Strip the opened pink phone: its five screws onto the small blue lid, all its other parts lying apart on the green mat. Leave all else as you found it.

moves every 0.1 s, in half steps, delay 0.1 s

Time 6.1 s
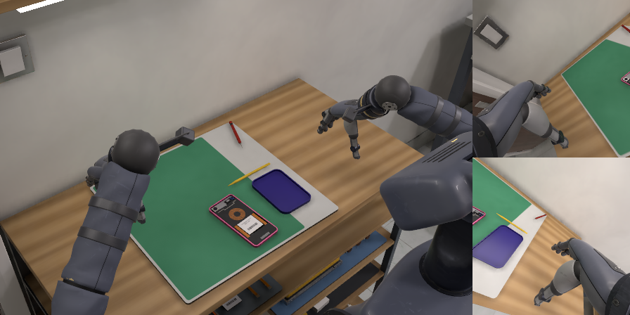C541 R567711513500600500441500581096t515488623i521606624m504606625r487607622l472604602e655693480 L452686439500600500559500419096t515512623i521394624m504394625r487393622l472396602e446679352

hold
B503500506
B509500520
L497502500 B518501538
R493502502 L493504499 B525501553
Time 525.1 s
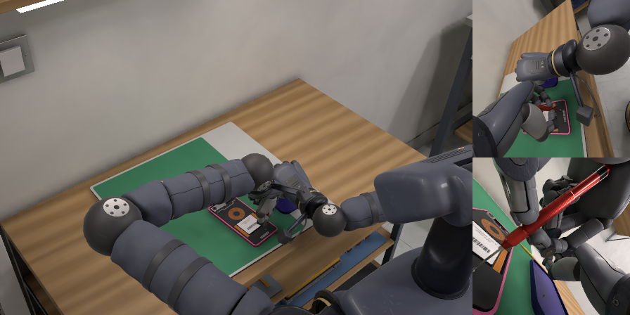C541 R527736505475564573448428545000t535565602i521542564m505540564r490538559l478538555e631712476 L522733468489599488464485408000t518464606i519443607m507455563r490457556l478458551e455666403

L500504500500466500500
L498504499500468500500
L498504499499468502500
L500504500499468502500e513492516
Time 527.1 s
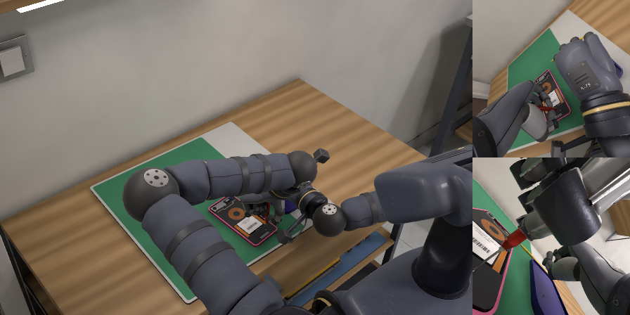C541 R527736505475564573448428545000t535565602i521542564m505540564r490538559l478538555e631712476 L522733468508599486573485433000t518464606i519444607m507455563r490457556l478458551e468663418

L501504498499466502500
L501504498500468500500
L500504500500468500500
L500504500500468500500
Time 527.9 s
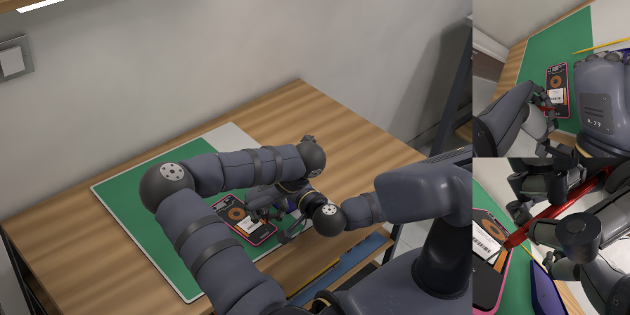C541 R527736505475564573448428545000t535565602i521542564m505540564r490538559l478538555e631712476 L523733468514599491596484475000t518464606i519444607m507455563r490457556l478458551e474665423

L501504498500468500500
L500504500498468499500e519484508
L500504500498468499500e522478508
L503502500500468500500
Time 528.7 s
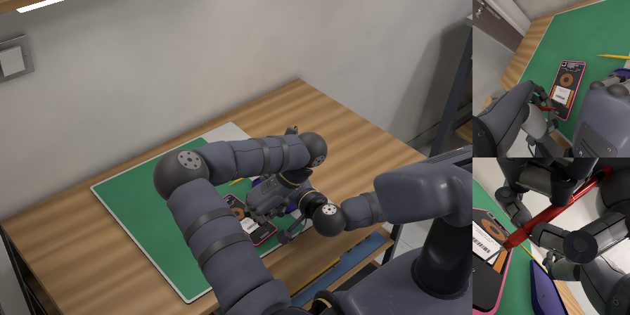C541 R527736505475564573448428545000t535565602i521542564m505540564r490538559l478538555e631712476 L523733468516599497598485514000t518464606i519444607m507455563r490457556l478458551e480660426

hold
hold
hold
hold
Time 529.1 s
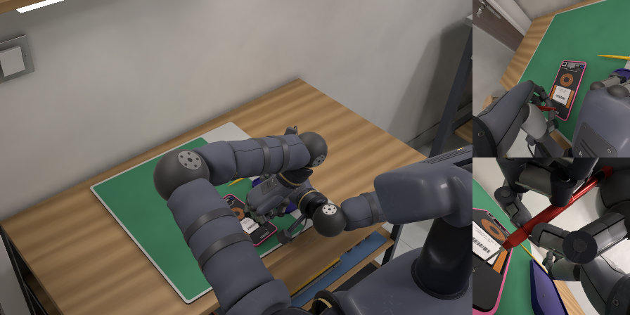C541 R527736505475564573448428545000t535565602i521542564m505540564r490538559l478538555e631712476 L523733468516599497598485514000t518464606i519444607m507455563r490457556l478458551e480660426

L500498500
L500494500
L500494500500514500500i500504498
L498494499501530498500t500494497i500503498
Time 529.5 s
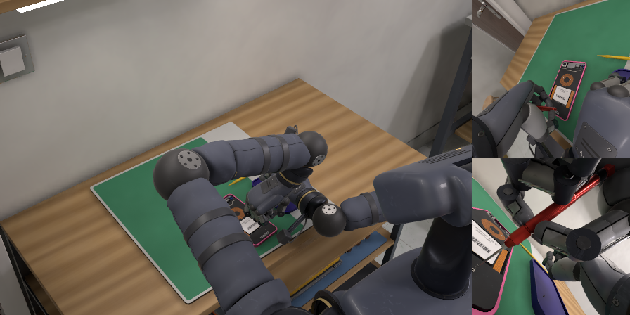C541 R527736505475564573448428545000t535565602i521542564m505540564r490538559l478538555e631712476 L523732468516599497598485513000t518464606i519444608m507455563r490457556l478458551e480660426

L497494497501552498500e480484483
L497496500501570498500
L499498502501586498500i501504498
L499498502500594500500t501493497i501505498e460494467
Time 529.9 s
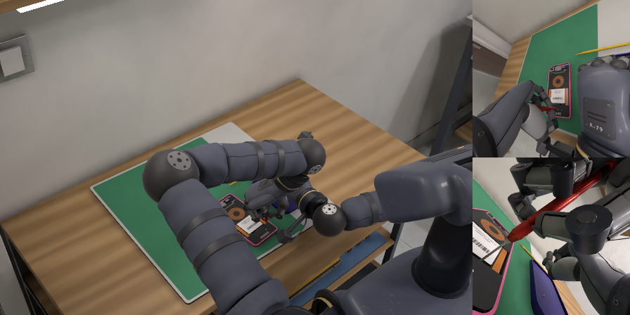C541 R527736505475564573448428545000t535565602i521542564m505540564r490538559l478538555e631712476 L523731467514599491594483470000t518464606i518443608m507455563r490457556l478458551e476657422

L497498503502598501500
L500498503500598500500t501492496i501506497e452500458
L502500501500598500500
L500500503500598500500t500493496e456506456
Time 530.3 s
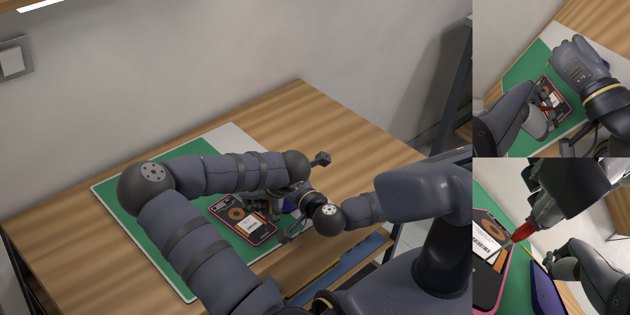C541 R527736505475564573448428545000t535565602i521542564m505540564r490538559l478538555e631712476 L522731468504599483549484414000t518463606i519443608m507455563r490457556l478458551e467657415

L500500503500598500500
L502500501501598498500
L502500501500596497500
L500500503500592500500e478520479
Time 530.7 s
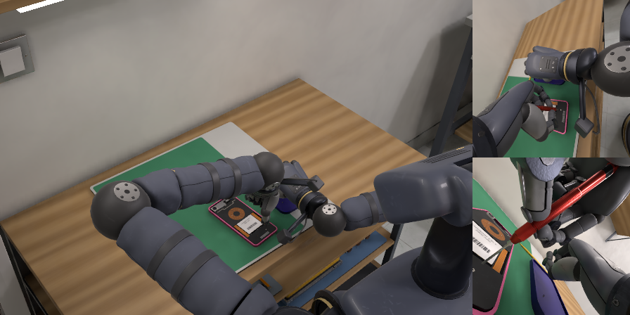C541 R527736505475564573448428545000t535565602i521542564m505540564r490538559l478538555e631712476 L522731468492599485478484404000t518463606i518443608m507455563r490457556l478458551e458660406

L502500501500590500500
L503500500500590500500
L502500501500592500500e497554510
L502500501500596500500
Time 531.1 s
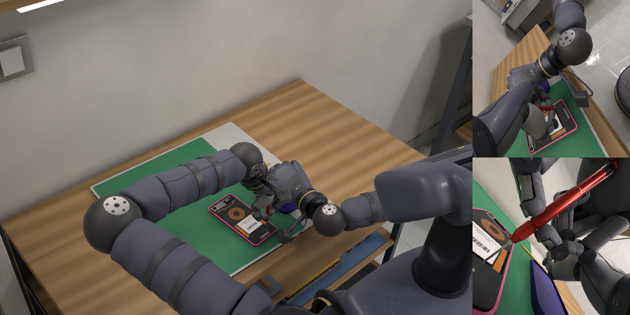C541 R527736505475564573448428545000t535565602i521542564m505540564r490538559l478538555e631712476 L522731469484599493423483439000t518463606i518443608m507455563r490457556l478458551e455665403

L503502500501592498500
L503500500501580498500
L504500498500562500500
L501502498500542500500t500494497i501505498
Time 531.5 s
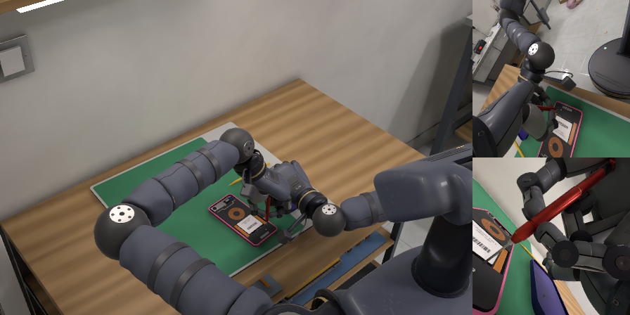C541 R527736505475564573448428545000t535565602i521542564m505540564r490538559l478538555e631712476 L523731469484599504401484496000t518463606i518443608m507455563r490457556l478458551e457675408

L500504500500524500500t500495497i501504498
L500504500500512500500
L500502500500502503500
L500502500
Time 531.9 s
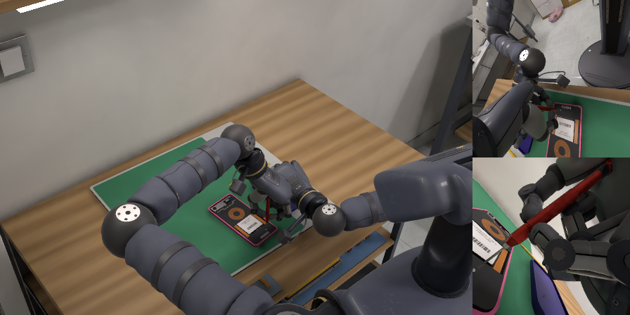C541 R527736505475564573448428545000t535565602i521542564m505540564r490538559l478538555e631712476 L523732469485599506402484513000t518464606i519443608m507455563r490457556l478458551e459678411

L500502500500496500500
L500502500500492500500
L500500500500492500500
L500498500500494500500
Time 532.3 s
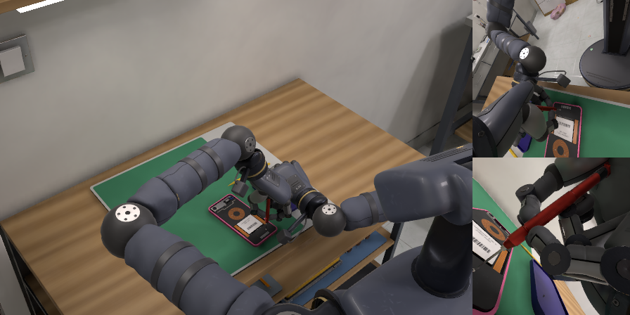C541 R527736505475564573448428545000t535565602i521542564m505540564r490538559l478538555e631712476 L523732469484599506402484509000t518464606i519443608m507455563r490457556l478458551e459677411

L500498500500496500500
L500500500500496500500
hold
hold
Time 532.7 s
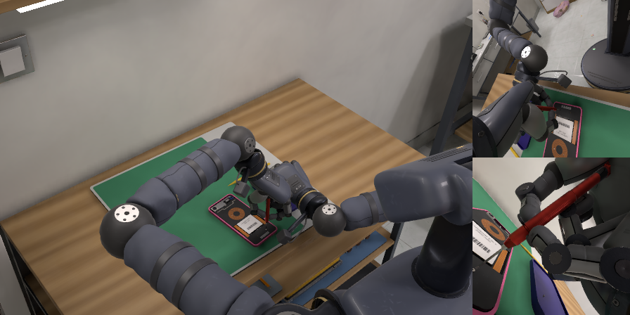C541 R527736505475564573448428545000t535565602i521542564m505540564r490538559l478538555e631712476 L523732469484599505401484505000t518464606i519443608m507455563r490457556l478458551e459677410

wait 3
L498500499500498500500
L498500499500496500500
L500500500500494500500
L500500500500494500500
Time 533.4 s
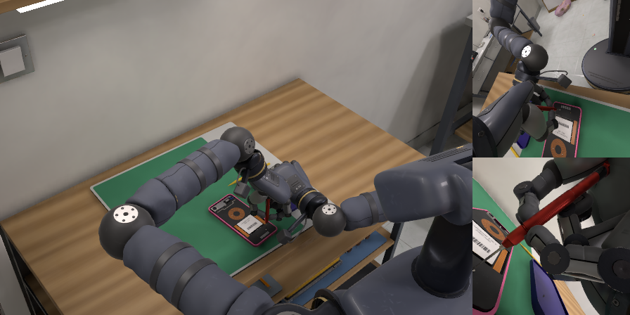C541 R527736505475564573448428545000t535565602i521542564m505540564r490538559l478538555e631712476 L523732469484599505401484503000t518464606i519443608m507455563r490457556l478458551e458677410

L500500500500494500500e497490495
L500502500500492500500
L500502500500490500500
L498502499500488500500
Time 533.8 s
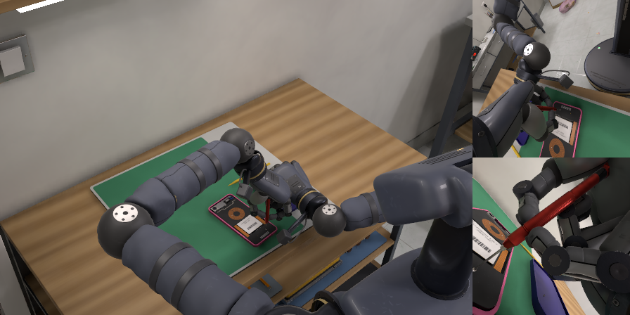C541 R527736505475564573448428545000t535565602i521542564m505540564r490538559l478538555e631712476 L523733469484599504401484498000t518464606i519443608m507455563r490457556l478458551e458676409

L498504499500488500500
L499504502500486500500
L499504502500484500500
L498504499500482500500t501493497
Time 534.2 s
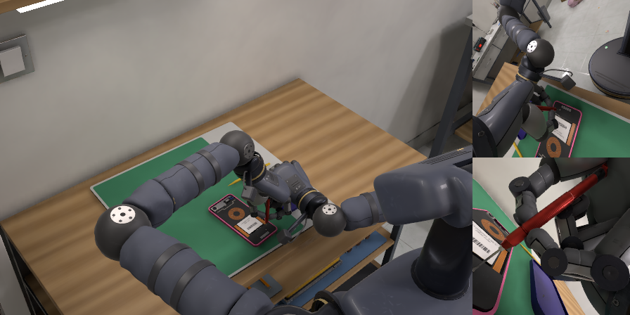C541 R527736505475564573448428545000t535565602i521542564m505540564r490538559l478538555e631712476 L523733469484599502402484488000t518464606i519443607m507455563r490457556l478458551e457676408

L498504499500478500500i501505498
L497504500500474500500t501492496
L497504500500472500500
L498504499500472500500
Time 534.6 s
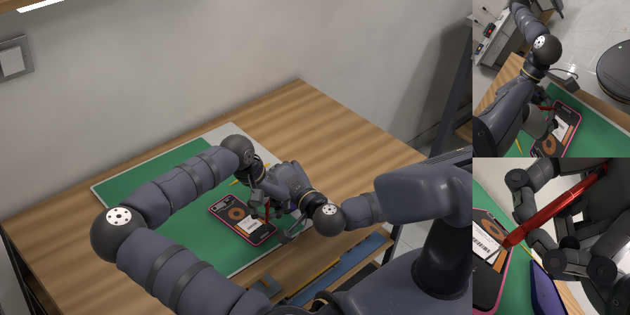C541 R527736505475564573448428545000t535565602i521542564m505540564r490538559l478538555e631712476 L522733469484599499406484471000t518464606i519443607m507455563r490457556l478458551e456675406

L498504499500474500500
L497504500500472500500e498486496
L497504500499472502500
L498504499499474502500
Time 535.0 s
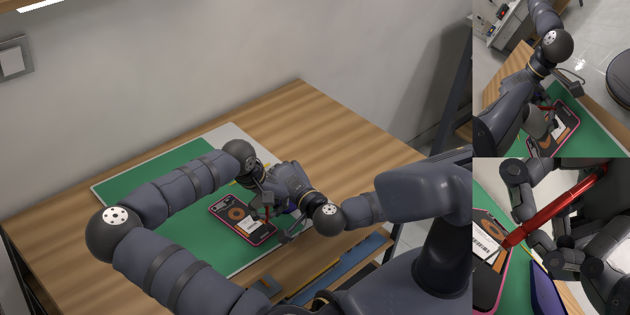C541 R527736505475564573448428545000t535565602i521542564m505540564r490538559l478538555e631712476 L522733469484599496414484452000t518463606i519443608m507455563r490457556l478458551e454672404

L500504500500480500500
L500504500500486500500
hold
hold
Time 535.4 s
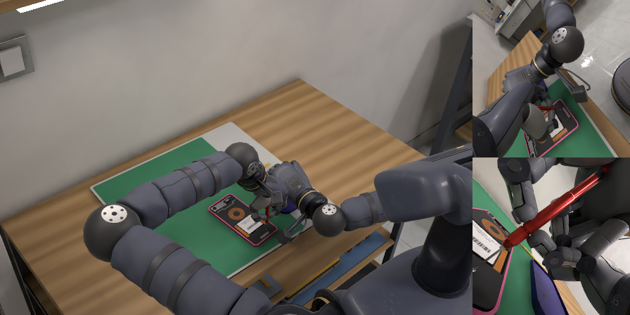C541 R527736505475564573448428545000t535565602i521542564m505540564r490538559l478538555e631712476 L522733469485599494421484441000t518464606i519443608m507455563r490457556l478458551e454671404

hold
L498504499500500500500
hold
L500504500500494500500
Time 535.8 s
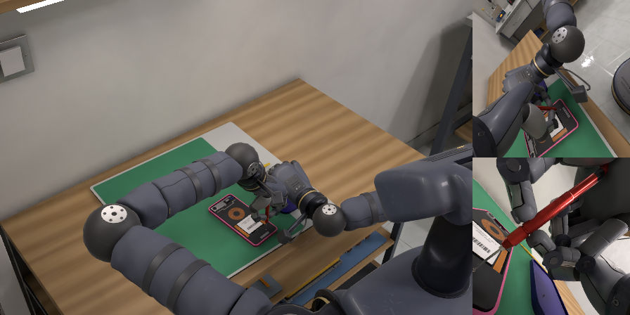C541 R527736505475564573448428545000t535565602i521542564m505540564r490538559l478538555e631712476 L522733469485599494421484440000t518463606i519443608m507455563r490457556l478458551e454670403

L500504500500486500500
L498504499500478500500
L498504499500472500500e503486500
L498504499499470502500
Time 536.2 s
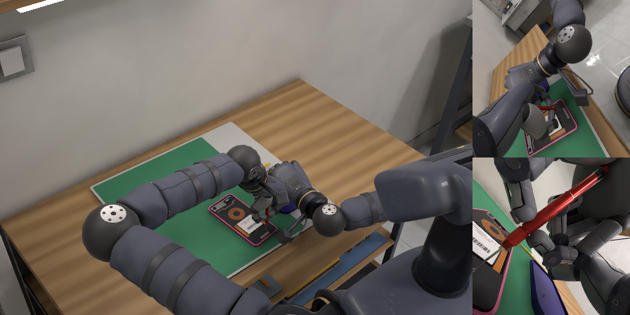C541 R527736505475564573448428545000t535565602i521542564m505540564r490538559l478538555e631712476 L522733469486599492429485431000t518464606i519443608m507455563r490457556l478458551e454670403

L498504499499468502500
L500504500500468500500
L498504499500468500500
L498504499500468500500
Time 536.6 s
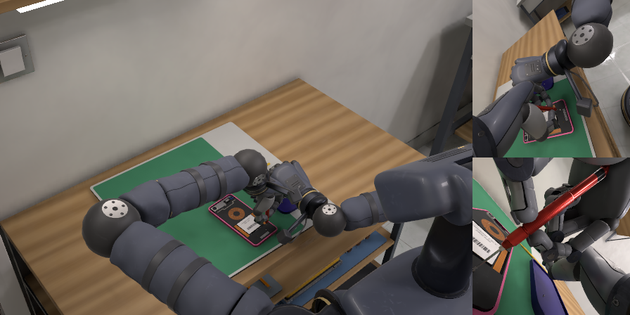C541 R527736505475564573448428545000t535565602i521542564m505540564r490538559l478538555e631712476 L522733469488599489448484416000t518464606i519443608m507455563r490457556l478458551e454667403

L500504500499468502500e508486506
L500504500499468502500
L498504499500468500500
L498504499500468500500
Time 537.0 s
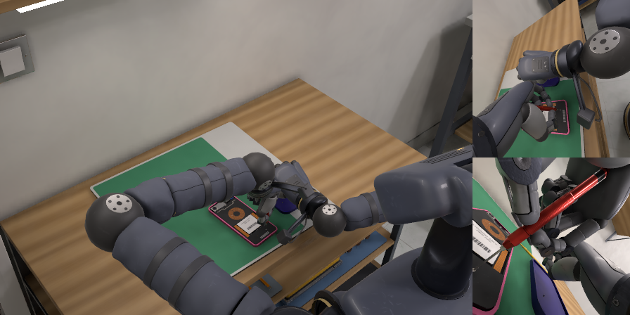C541 R527736505475564573448428545000t535565602i521542564m505540564r490538559l478538555e631712476 L522733469491599486469484406000t518464606i519443608m507455563r490457556l478458551e456665404

L498504499499468502500
L500504500499468502500
L500504500500468500500
L498504499500468500500
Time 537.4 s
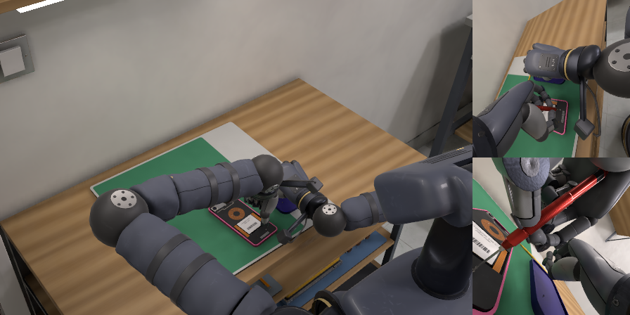C541 R527736505475564573448428545000t535565602i521542564m505540564r490538559l478538555e631712476 L522733468495599484492484402000t518464606i519443608m507455563r490457556l478458551e457664406

L500504497499468502500
L501504498499468502500e517488517
L500504500500468500500
L500504500500468500500
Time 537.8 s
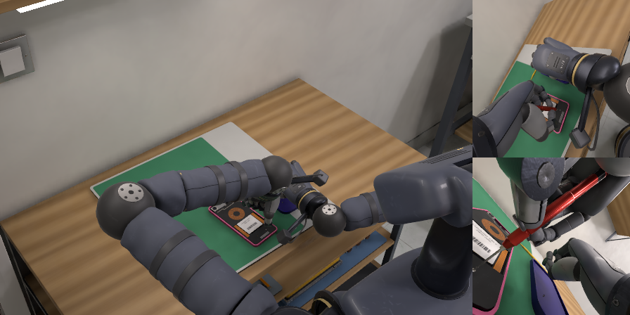C541 R527736505475564573448428545000t535565602i521542564m505540564r490538559l478538555e631712476 L522733468499599484516484403000t518464606i519443608m507455563r490457556l478458551e459663408

L500504500499468502500
L500504500499468502500
L501504498500468500500
L501504498500468500500
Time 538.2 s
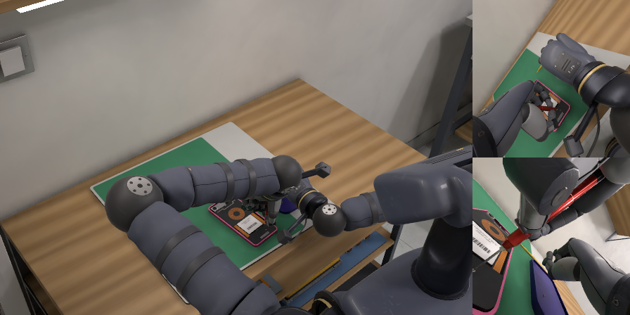C541 R527736505475564573448428545000t535565602i521542564m505540564r490538559l478538555e631712476 L522733468503599484539484409000t518464606i519443608m507455563r490457556l478458551e462662412

L500504500499468502500
L500504500499468502500
L501504498500468500500
L501504498500468500500
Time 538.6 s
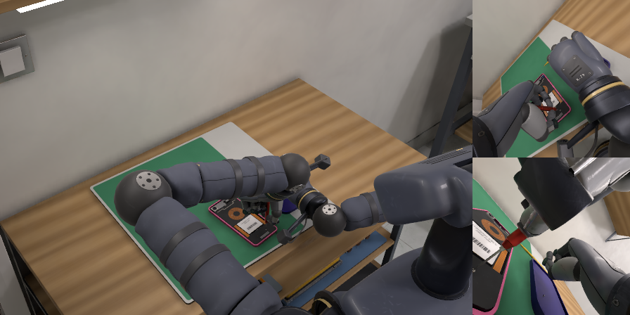C541 R527736505475564573448428545000t535565602i521542564m505540564r490538559l478538555e631712476 L522733468506599485559484421000t518464606i519443608m507455563r490457556l478458551e466662415

L500504500500468500500e520494517
L500504500498468499500
L500504500497468500500
L501504498499468502500
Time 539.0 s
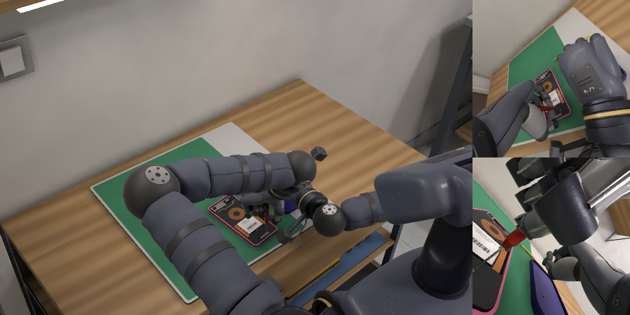C541 R527736505475564573448428545000t535565602i521542564m505540564r490538559l478538555e631712476 L522733468510599487576484437000t518464606i519443608m507455563r490457556l478458551e469661418

L501504498500468500500
L501504498500468500500
L500504500499468502500
L502504501499468502500
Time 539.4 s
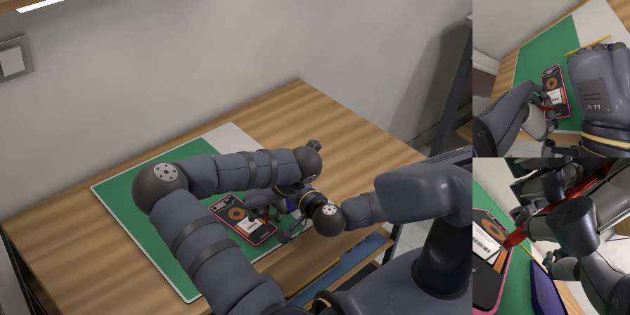C541 R527736505475564573448428545000t535565602i521542564m505540564r490538559l478538555e631712476 L523733467513599490589484457000t518464606i519443608m507455563r490457556l478458551e472662421

L503504500498468499500
L501500498500468500500t502494497i500504498
L501500498500468500500
L501500498500468500500e514496509
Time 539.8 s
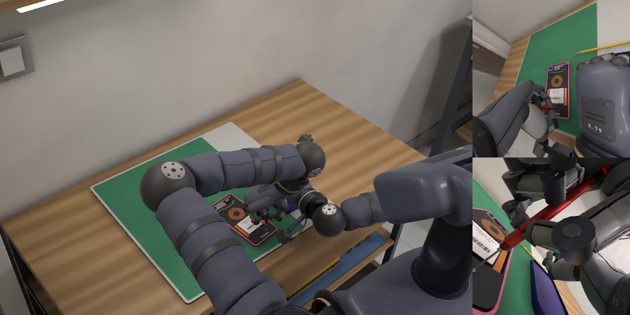C541 R527736505475564573448428545000t535565602i521542564m505540564r490538559l478538555e631712476 L523733468515599493597484480000t518464606i519443608m507455563r490457556l478458551e475664423

L501500498500468500500e516486508
L503500500500468500500e519480508
L503500500500470500500
L500500500498476499500
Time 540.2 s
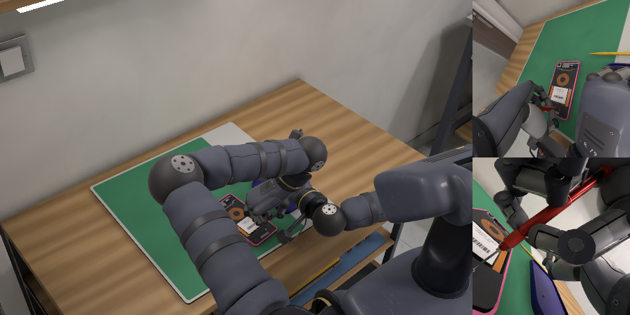C541 R527736505475564573448428545000t535565602i521542564m505540564r490538559l478538555e631712476 L523733468516599497599484504000t519463606i519443608m507455563r490457556l478458551e478662425

L500500500498484499500
L500500500500492500500
hold
hold
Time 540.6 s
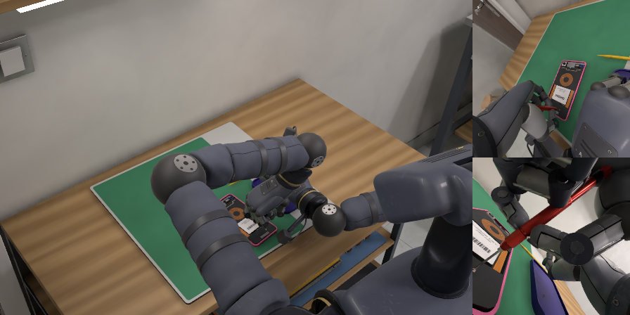C541 R527736505475564573448428545000t535565602i521542564m505540564r490538559l478538555e631712476 L523733468517599498598484515000t519463606i518443608m507455563r490457556l478458551e479662426

Lt500495497
L500498500
L500494500
L498492499500506500500
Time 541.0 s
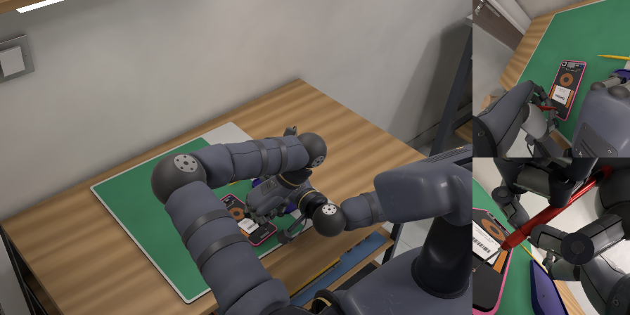C541 R527736505475564573448428545000t535565602i521542564m505540564r490538559l478538555e631712476 L523733468517599498598484514000t519464606i518443608m507455563r490457556l478458551e479662426

L498492499500520500500
L498494499500540500500e489486488
L497494500500560500500
L499496502500576500500
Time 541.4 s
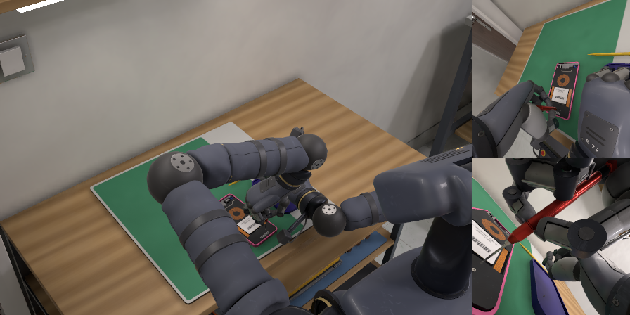C541 R527736505475564573448428545000t535565602i521542564m505540564r490538559l478538555e631712476 L523732468516599494598484493000t519464606i518443608m507455563r490457556l478458551e478660424

L499498502501590498500e465490471
L499498502501596498500t500494497i501505497
L499498502500598500500t500493497i501506497
L500500503500598500500e455502457
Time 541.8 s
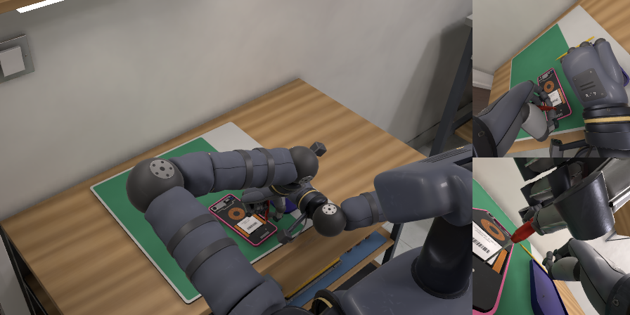C541 R527736505475564573448428545000t535565602i521542564m505540564r490538559l478538555e631712476 L522731468509599486572483433000t519463606i519443608m507455563r490457556l478458551e470658418

L500500503500598500500
L500500503500598500500
L502500501500598500500t500493496e461512460
L500500500500598500500
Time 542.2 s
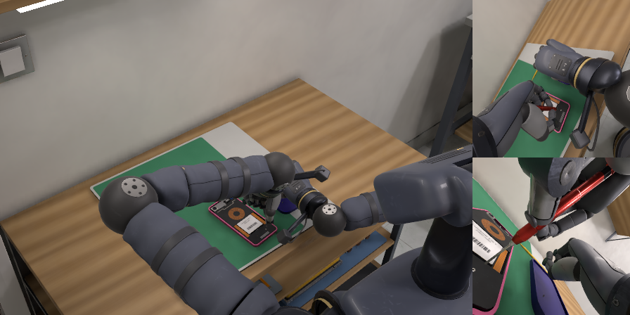C541 R527736505475564573448428545000t535565602i521542564m505540564r490538559l478538555e631712476 L522731468497598483507483402000t519463607i518443608m507455563r490457556l478458551e461660409

L502500501500594500500
L502500501500590500500
L502498501500590500500
L502500501500590500500
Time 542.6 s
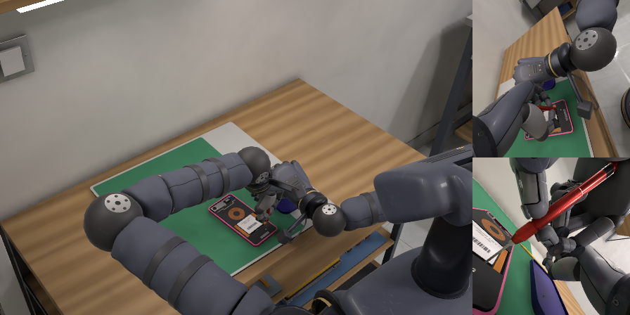C541 R527736505475564573448428545000t535565602i521542564m505540564r490538559l478538555e631712476 L522731469485598490436483425000t518463606i518443608m507455563r490457556l478458551e455666403

L502500501501592498500
L503500500500594500500e512530523
L503500500500586500500
L503500500500574500500
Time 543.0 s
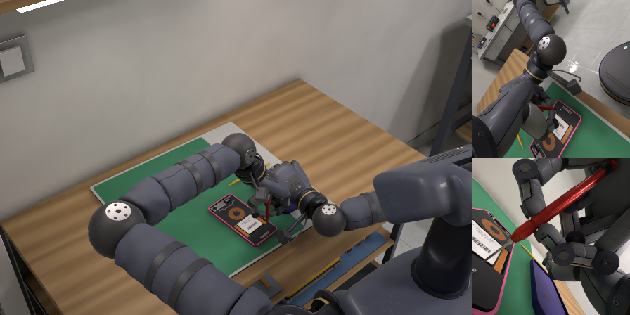C541 R527736505475564573448428545000t535565602i521542564m505540564r490538559l478538555e631712476 L522731469483598500405483475000t518463606i518443608m507455563r490457556l478458551e456671406

L501502498500556500500
L501502498500538500500
L500502500500520500500
L501504498
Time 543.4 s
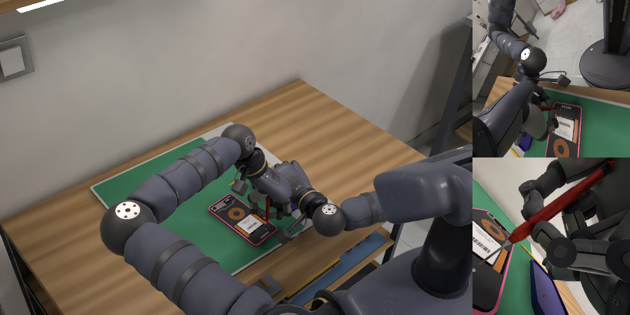C541 R527736505475564573448428545000t535565602i521542564m505540564r490538559l478538555e631712476 L523731469484599506402484511000t518463606i518443608m507455563r490457556l478458551e459676410

L500504500
L500502500500496500500
L500502500500494500500
L500502500500494500500
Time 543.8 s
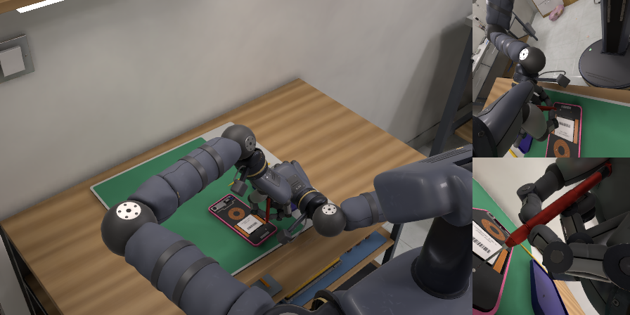C541 R527736505475564573448428545000t535565602i521542564m505540564r490538559l478538555e631712476 L523732469484599506402484511000t518463606i518443608m507455563r490457556l478458551e459676411

L500500500500494500500e500492500
L500498500500494500500
L500498500500494500500
hold
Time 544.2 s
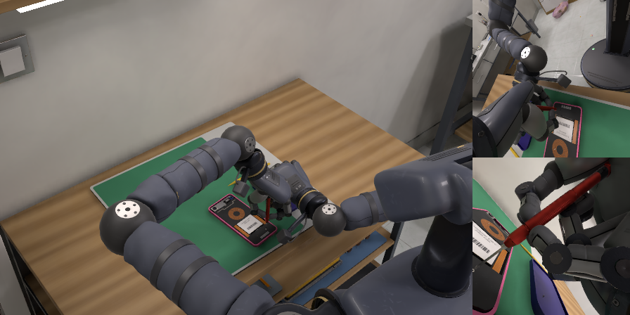C541 R527736505475564573448428545000t535565602i521542564m505540564r490538559l478538555e631712476 L523732469484599505401484506000t518463606i518443608m507455563r490457556l478458551e459675410

hold
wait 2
Lt499493497
hold
hold
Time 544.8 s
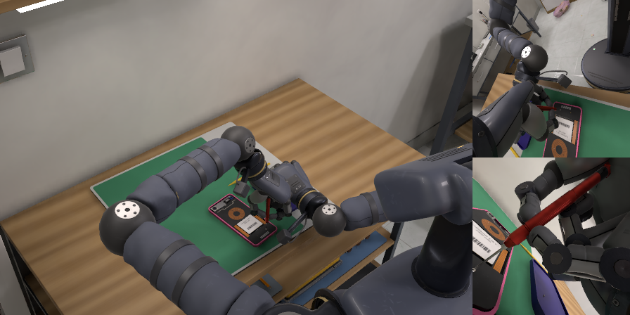C541 R527736505475564573448428545000t535565602i521542564m505540564r490538559l478538555e631712476 L523732469484599505401484505000t518463606i518443608m507455563r490457556l478458551e459675410

Lt500494497
Lt500495497i501505497
hold
L500500500500498500500
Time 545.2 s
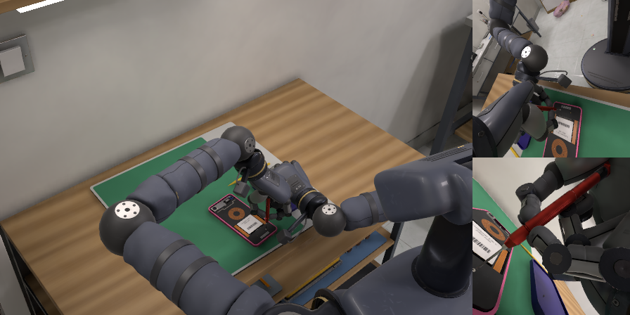C541 R527736505475564573448428545000t535565602i521542564m505540564r490538559l478538555e631712476 L523732469484599505401484505000t517463607i518443608m507455563r490457556l478458551e459675410

L500502500500496500500
L500502500500494500500
L500500500500494500500
L498500499500494500500
